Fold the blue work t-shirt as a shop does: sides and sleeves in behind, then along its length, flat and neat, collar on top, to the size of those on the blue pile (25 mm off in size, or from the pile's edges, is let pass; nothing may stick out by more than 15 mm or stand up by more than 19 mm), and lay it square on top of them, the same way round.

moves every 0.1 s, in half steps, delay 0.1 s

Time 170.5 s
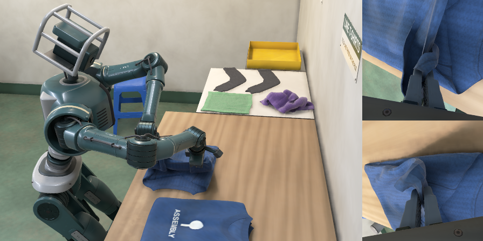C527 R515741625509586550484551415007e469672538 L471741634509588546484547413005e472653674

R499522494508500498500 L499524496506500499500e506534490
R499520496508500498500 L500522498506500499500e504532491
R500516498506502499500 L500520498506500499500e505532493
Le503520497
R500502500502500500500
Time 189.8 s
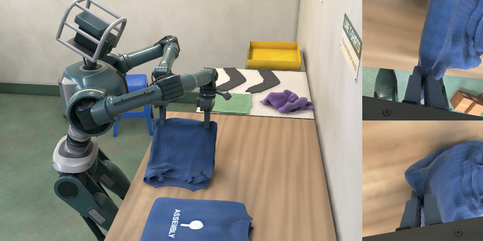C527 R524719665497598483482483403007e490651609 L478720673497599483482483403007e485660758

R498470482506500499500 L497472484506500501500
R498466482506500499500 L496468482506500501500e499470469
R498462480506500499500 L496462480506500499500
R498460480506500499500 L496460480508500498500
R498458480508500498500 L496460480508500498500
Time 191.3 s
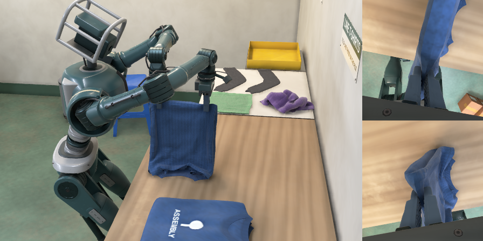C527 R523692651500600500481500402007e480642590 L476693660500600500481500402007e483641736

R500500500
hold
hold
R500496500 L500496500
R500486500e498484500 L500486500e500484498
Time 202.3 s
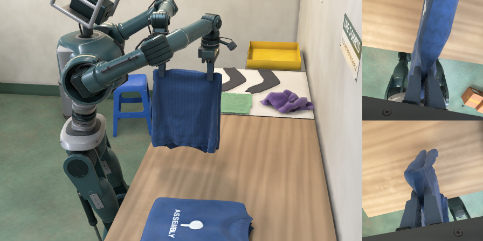C527 R527660650501600501475502403007e481610590 L481660662500600502475502403007e483610736

R525500492504512499500 L529500512506512499500
R525500494503512497500 L531500512506512499500
R527500494505514497500 L534500513504514499500
R529500492505514497500 L537500512503514497500
R533500491506516499500 L540500514505516497500
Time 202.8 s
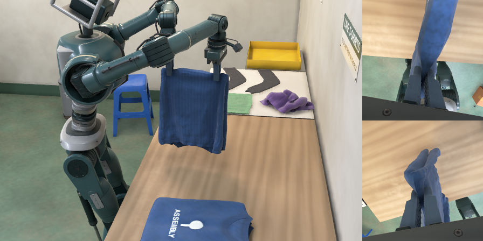C527 R534660648502600505465506406007e482611590 L489661665501600505465506406007e484612737

R533500491507516496500 L542500515507516496500
R533500491507516496500 L544500515507516496500
R535498490507518496500 L547500516507518496500
R535500490507518496500 L549500516507518496500
R535500490507520494500 L551500518509518494500
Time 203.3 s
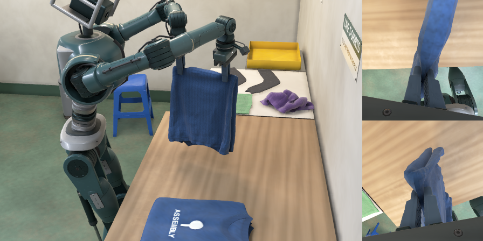C527 R542660646506599511452512413007e483613590 L500661669505599511452512413007e485613737

R537500490509520494500 L551500518509518494500
R537498490509520494500 L552500515509520494500
R537500492508520492500 L557500516508520492500
R537500492508520492500 L559500516508520492500
R537500490508520492500 L559500516508520492500
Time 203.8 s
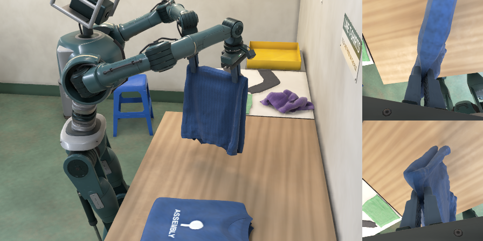C527 R552660644513598516439521424007e484615591 L514661673512598517439521424007e486614736

R537500490508520492500 L559500516508522492500
R535500492508522490500 L559500516508522490500
R536500494508522490500 L561500515508520490500
R535500492508522490500 L560500513508520490500
R535500492508520490500 L560500513508520488500
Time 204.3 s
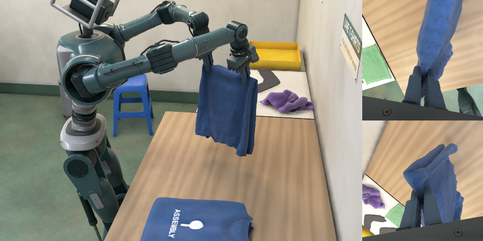C527 R561660642524595520428532438007e484617590 L530661678523595521428531438007e486615735

R533500493508520490500 L560500513508522488500
R532500495508520490500 L560500513508520488500
R532500495506520489500 L560500511506520489500
R532500495506520489500 L560500511506520489500
R530500498506520489500 L558500512506520489500
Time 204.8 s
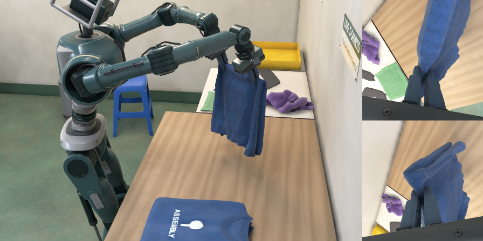C527 R570660640536591521422542454007e485618590 L546661681535591521421541455007e487617734

R528500498506518489500 L555500510506518489500
R528498498506518489500 L555500508503518487500
R526500498504518489500e502492510 L553500509503518487500
R526500498504518489500 L551500509504516489500
R525498501504516489500 L549500508504514489500
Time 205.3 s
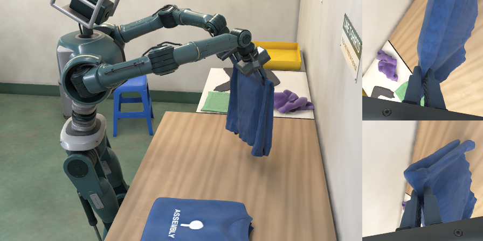C527 R577660639548586518420552470007e485618592 L560661684548586518419551470007e488619734

R522500499504514491500 L546498504504514489500
R520500500504514491500 L544500505502514489500
R520500500502514491500 L542500505502514489500
R518500500502512491500 L538500506502514491500
R516500500502512491500 L536498504502512491500
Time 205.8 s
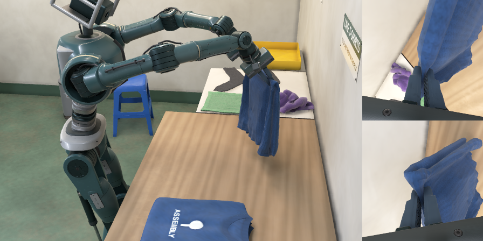C527 R583660639558580514422560482007e486618594 L572661685557581514421559482007e489622733

R514500499502512491500 L533498503502510491500
R515498501501510494500 L529500502500510492500
R513500501501508494500 L525500503501508494500
R511502502501508496500 L523500503501506494500
R508500500501506496500 L518500500501506494500
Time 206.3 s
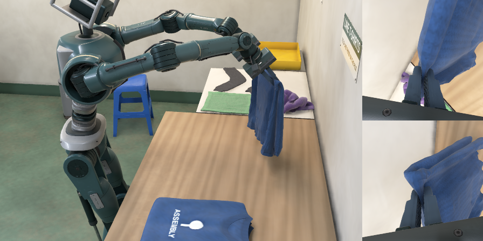C527 R587660639564576509425565490007e487617597 L580661687563577509424564490007e489624732

R508498498501506496500 L515500501501506496500
R506500499 L513498503
R504500501500504498500 L510498500500504498500
R502500500
hold
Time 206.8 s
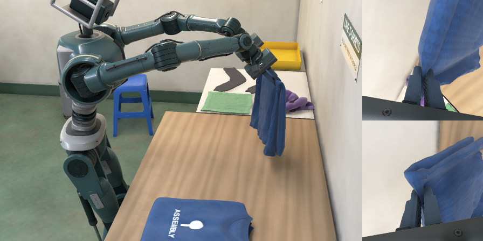C527 R589660639567574507426567493007e487618598 L584661687566575507425566493007e490626731

hold
hold
hold
hold
hold
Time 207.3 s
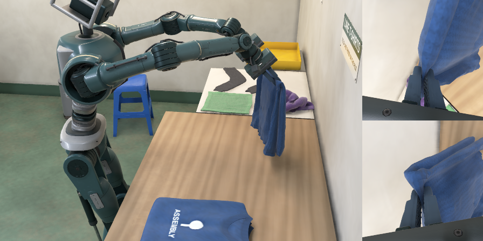C527 R589660639567574506426567493007e487617598 L585661687566575506426566494007e490626731

hold
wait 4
B500498499
B500494497
L500500500 B500490495
B500486493
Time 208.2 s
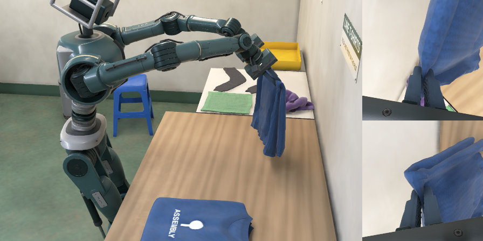C527 R589660637567574506426567494007e487617597 L585661685566575506425566494007e490626730

B499482492
B499478490
B499475488
B500473486
B499470486
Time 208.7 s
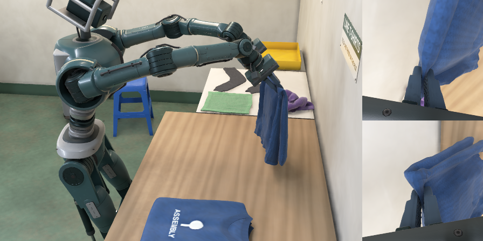C527 R587660620567574504426567496007e484617585 L585661667566575503425566497007e492626717

B499467484
B499465483
B499463482
B499462482
B499460481
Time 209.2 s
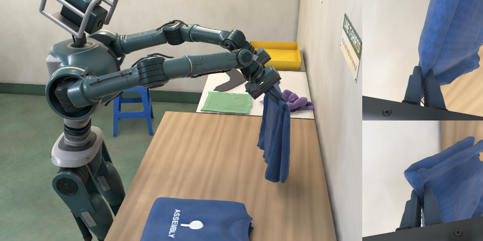C527 R583660591567574500426567501007e479617563 L584662639566575499425566501007e494626695

B499460480
B499459480
B499460480
B499460481
B498461481
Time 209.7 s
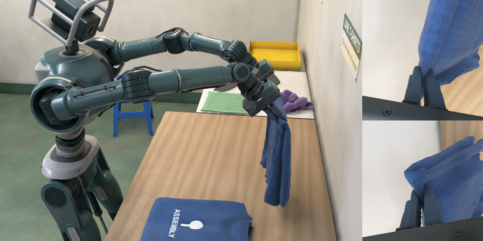C527 R577660557567574495426567506007e470617537 L580661605566575495426566507007e494626667

B498462482
B499464483
B499466484
B499469485
B499472486
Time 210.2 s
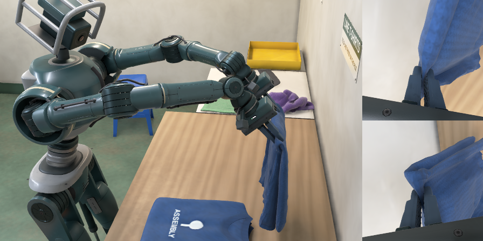C527 R568660528566574491427567511007e461617513 L575662575566575491426566511007e493626642

B500475487
B500478489
B500481491
B500484493
B500488495
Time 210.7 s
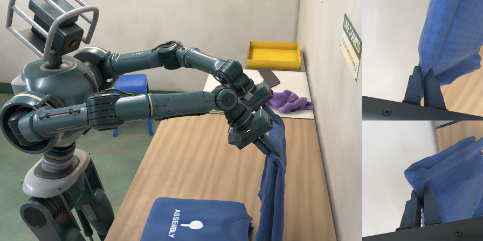C527 R562660509566574488427567514007e453617498 L571662556565575488427566514007e492626625

B500493496
hold
hold
hold
hold
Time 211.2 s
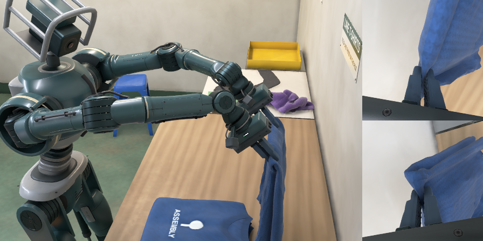C527 R561660505566574487427567514007e451617494 L570661552565575487427566515007e491626621

hold
hold
hold
hold
hold
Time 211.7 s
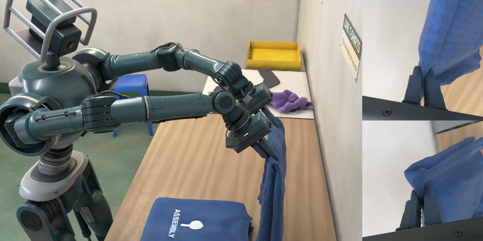C527 R561660505566574487427567514007e452617494 L570661552565575487427566515007e491626621

hold
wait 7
R500504500 L500504500
R500510500 L500508502
R500516500500500502500 L500514502
R500516502 L500516502
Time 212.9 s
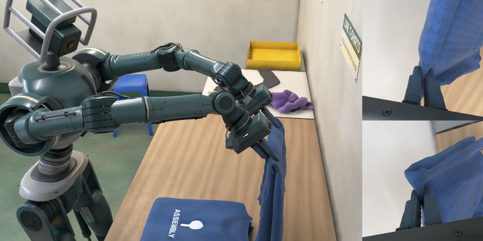C527 R561661505566574487427567514007e452618494 L570662552565575487427566515007e491626621

R500518502 L500518502
R500520502 L501518504
R500522500 L500522502
R500524502 L500524502500498500500
R500526500 L501526504
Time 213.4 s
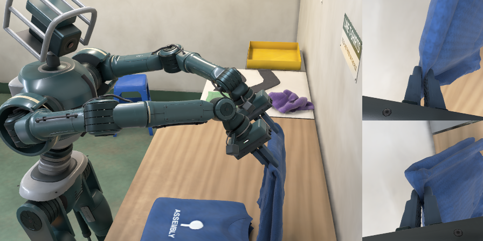C527 R561666506565575487427566514007e452620494 L570667553565575487427567515007e492628623

R500526502 L501526504
R500524502500500498500 L501526504
R500526502 L501524504
R502524500 L501522504
R502522500 L500522502500500498500
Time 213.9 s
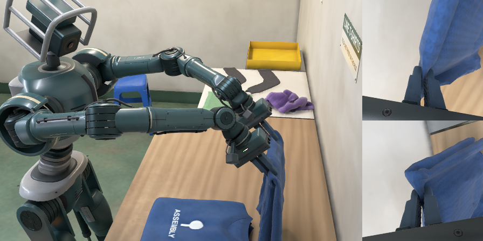C527 R561673506566574487427567514007e453622494 L570674553565575488427566514007e493631623

R500518500 L500520502
R500516500 L500516502
R500514500 L500512502
R500512500 L500512502
hold
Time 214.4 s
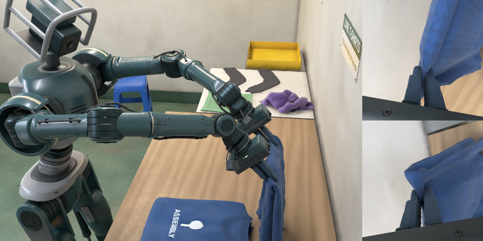C527 R562678506566574487427567514007e454624494 L571679554566574487427567514007e494633624

R500502500
hold
hold
hold
hold
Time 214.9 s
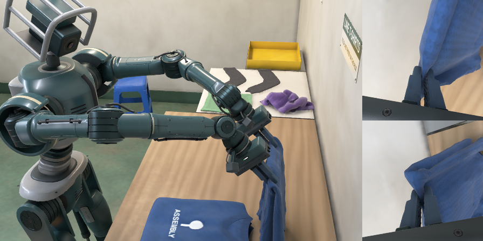C527 R562679506566574487427567514007e454625494 L571680554566574487427567514007e494634625

B495500500
B482499500
B466497500
B454496500
B451496500
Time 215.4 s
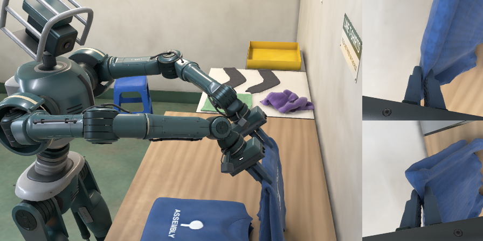C527 R556680508565575488427567514007e448625495 L565681555565575488427567514007e487634626

B457497500
B471498500
hold
hold
hold
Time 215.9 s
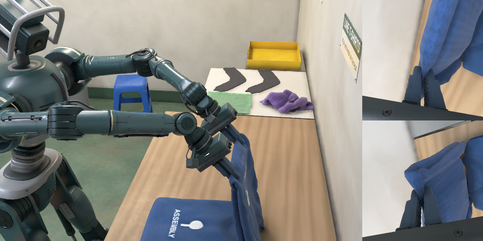C527 R536678511566574487427567514007e429625498 L545679559566574487427567514007e469634629

hold
hold
hold
hold
hold
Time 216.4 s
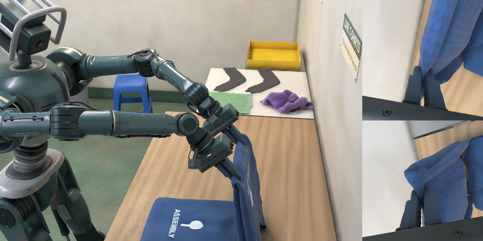C527 R538679511566574487427567514007e430625498 L547680558566574487427567514007e470634629

hold
hold
hold
R500500500 L500500500
hold
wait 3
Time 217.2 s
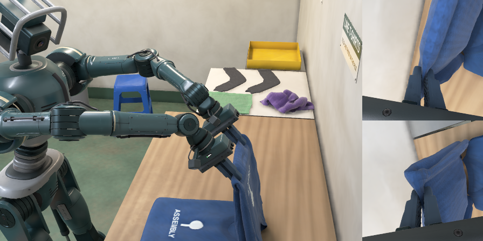C527 R538679511566574487427567514007e430625498 L547680558566574488427567514007e470634629

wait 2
R494500501 L494500501
R488502503 L488502503
R484502501500500502500 L485502505500500502500
R484502501 L485502505
R482502504 L482504504500500502500
R480504504500500502500 L480506504
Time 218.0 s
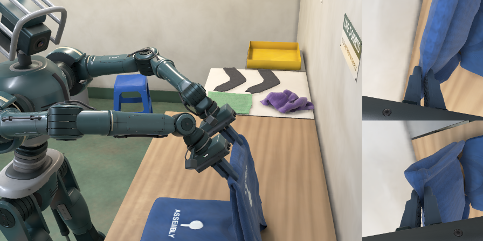C527 R535679511565575488426566514007e429623497 L544680559565575488426566514007e470633631

R479504505 L479506505500500502500
R478506503500500502500 L479504507
R476508503500500502500 L477506505500500502500
R474510504 L477508505
R475510506500500502500 L475508506502500502500
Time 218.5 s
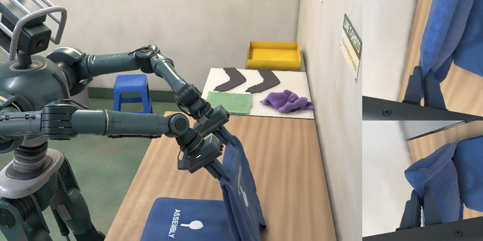C527 R530681512564576488426565514007e426621493 L538682560564576488425565514007e471632635

R475510506 L475510506
R473512506501500504500 L475512506500500502500
R472514504e487508480 L473516506501500504500
R472514504e487512478 L473516506
R472518504500500502500e487510480 L471520506
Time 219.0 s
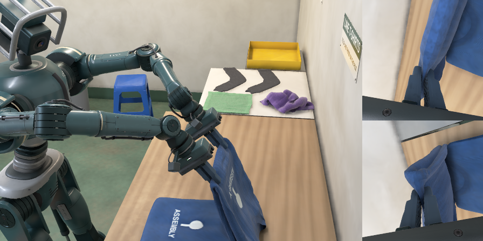C527 R523684514563577488424564514007e423620490 L532685561563577488424564514007e471632638

R470520504e490512482 L471520506500500502500
R471522506500502502500e489518480 L471522506
R471522506500502502500 L473524506500500502500
R470524504 L471524506
R470524504500500502500e488516482 L471524506500500502500
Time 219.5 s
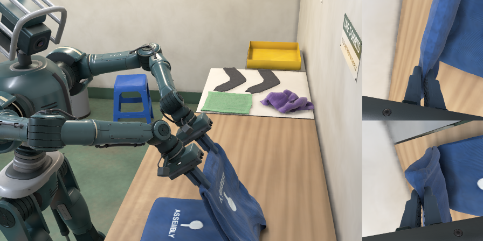C527 R515690515561578488423563515007e420624485 L524691563562578488423563514007e472633641

R470526504e489528480 L471526506503500503500
R472526504500500502500 L471528506
R473528506501500504500 L471528506
R471528506e491520486 L473528506500500502500
R470528504e487534480 L473528506
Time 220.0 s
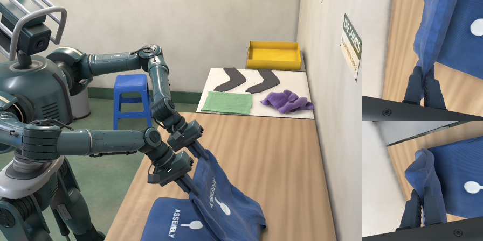C527 R508696517560579489422561515007e417628481 L517697564560579489422561515007e472635643

R472528504500500502500 L472528504500500502500
R472530504e491526488 L473530506500500502500
R473530506500500502500e491532488 L473530506501500504500
R472530504e489532486 L473532506
R474528504500500502500e489530488 L475530506
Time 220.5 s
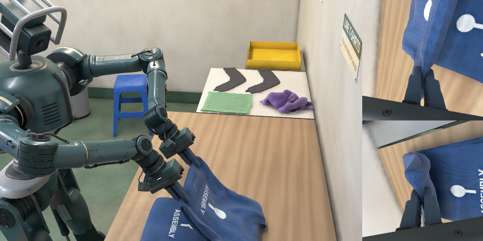C527 R501704518559580489421560514007e415636477 L509705566558580489421559515007e472638644

R476528503e487536487 L475530506
R474530504500502502500e489542488 L475530506500500502500
R476530503e485540489 L477528505
R476530503500500502500e486542491 L477528505
R478528503e489540494 L477530505502500502500
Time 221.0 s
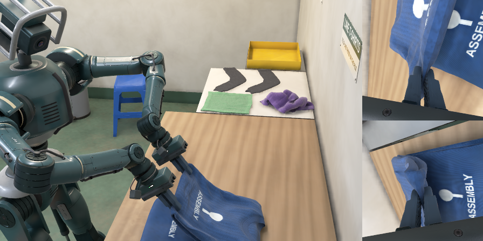C527 R494712519558581489421559515007e412646474 L503713567558581489420559515007e473641644

R478526503e486530493 L479528505
R478528503e489532496 L479530505500500502500
R479526505e487530495 L479526505
R480526504500500502500e487528495 L480526504
R482524502e487528497 L482524504
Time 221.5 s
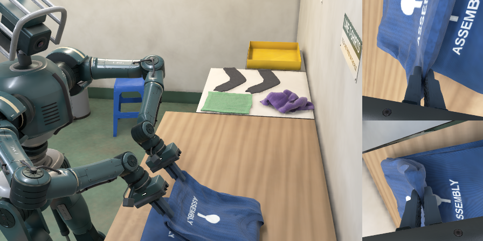C527 R488719520557581489420558515007e408655472 L497720568557582489420558515007e473646643

R482524502e485532497 L480526504
R482524504e485534499 L482524504
R482522504e487526499 L482522504
R484520501500502500500e487524499 L484520503
R486520501e490522500 L484520503
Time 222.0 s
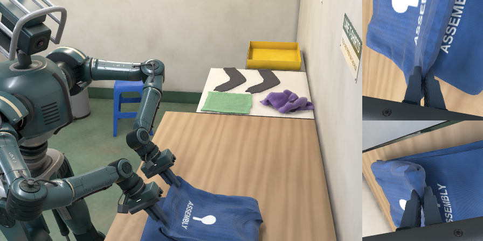C527 R484726521557582490419557515007e405663471 L493727569557582489420558515007e473649642

R486520503e487522499 L486518503
R486516503e487520499 L488516503
R488514501e488520501 L488516503
R490514500e490516500 L488516503
R490514502e492514500 L490514502
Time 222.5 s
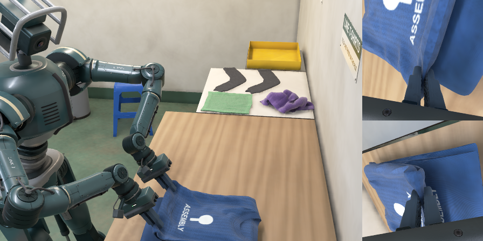C527 R480730522557582489420557515007e402668471 L489731569557582489420558515007e472652642

R492512502 L492510502
R496506501 L494506501
R498502500
hold
hold
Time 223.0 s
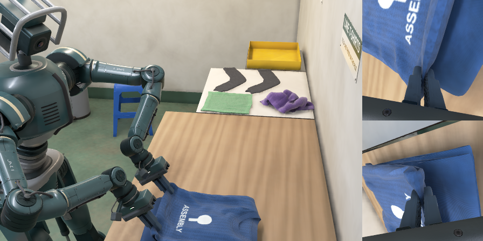C527 R479733522557582489420557515007e401670472 L487734569557582489420558515007e472654641

hold
R496500501 L497500503
R492500502e492510500 L493502504
R488502503e488516501 L491504504
R486506503e488516501 L489506505
R486508503e490510500 L487506505
